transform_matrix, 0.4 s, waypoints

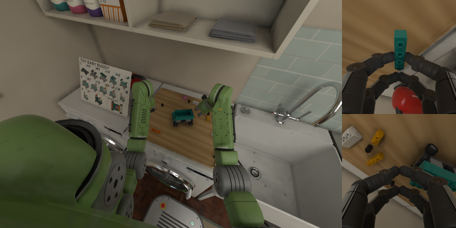R 622 98 122, 38 25 -89, -80 57 -18, 0, tips 18 -6 146, 18 8 146, -18 6 146, -18 -7 146. L 521 407 87, 32 22 -92, -57 82 0, 9, tips 18 13 145, 18 -12 145, -18 -5 145, -18 5 145. Base. Camera 103 57 682, 57 26 -77, 43 -90 1
right matrix: -0.464 -0.801 0.378 0.622 -0.782 0.571 0.251 0.098 -0.417 -0.179 -0.891 0.122; gripper: 0.000; thumb: 0.018 -0.006 0.146; index: 0.018 0.008 0.146; middle: -0.018 0.006 0.146; ring: -0.018 -0.007 0.146
left matrix: -0.755 -0.571 0.322 0.521 -0.526 0.821 0.224 0.407 -0.392 0.000 -0.920 0.087; gripper: 0.009; thumb: 0.018 0.013 0.145; index: 0.018 -0.012 0.145; middle: -0.018 -0.005 0.145; ring: -0.018 0.005 0.145
base: 0.000 0.000 0.000

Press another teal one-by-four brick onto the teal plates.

right matrix: 0.164 -0.868 0.469 0.613 -0.955 -0.021 0.295 0.115 -0.246 -0.496 -0.833 0.123; thumb: 0.018 -0.003 0.144; index: 0.018 0.004 0.145; middle: -0.018 0.002 0.144; ring: -0.018 -0.003 0.144
left matrix: -0.777 -0.546 0.313 0.553 -0.505 0.838 0.209 0.310 -0.377 0.004 -0.926 0.125; gripper: 0.000; thumb: 0.018 -0.014 0.130; index: 0.018 0.027 0.120; middle: -0.018 0.031 0.118; ring: -0.018 -0.031 0.118
